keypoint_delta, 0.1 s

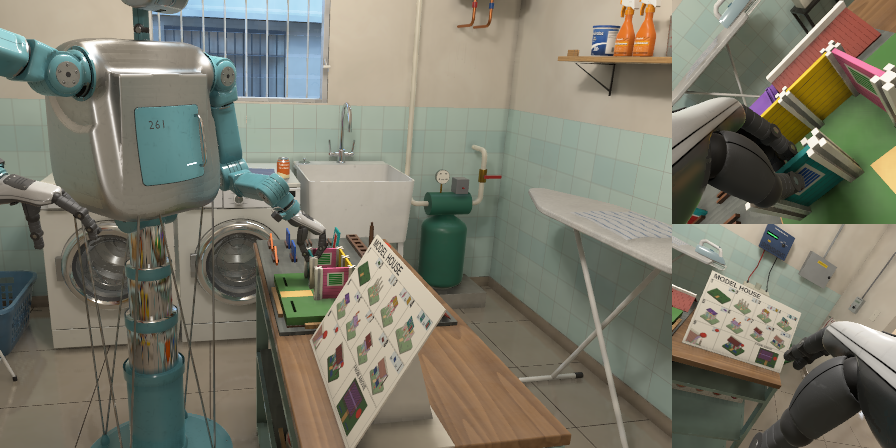R -468 320 985, 33 92 21, 94 -30 -18, 96, tips 15 -12 123, 21 106 124, 4 106 125. L -49 536 1539, 1 100 2, -98 2 -22, 2, tips 15 -37 124, 25 -53 125, 6 -54 125. Base. Camera 1450, 1 27 96, 100 -4 0

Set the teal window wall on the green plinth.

R500500500t500500500 L501501501504500500495500498t501495499i499503499m500502499 B500500500
